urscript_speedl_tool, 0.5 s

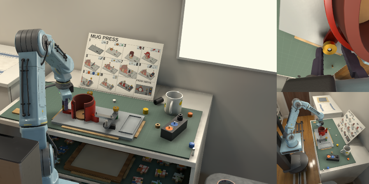R -300 838 1466, 0 100 0, 39 0 -92, 35. Base. Camera 1762, 2 46 89, 100 -5 0

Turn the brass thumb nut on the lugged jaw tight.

speedl(in_tool([0.020, 0.010, 0.000, 0.01, 0.00, 1.81]), a=5)
rq_move(187)
set_base([0.000, 0.000, 0.000])
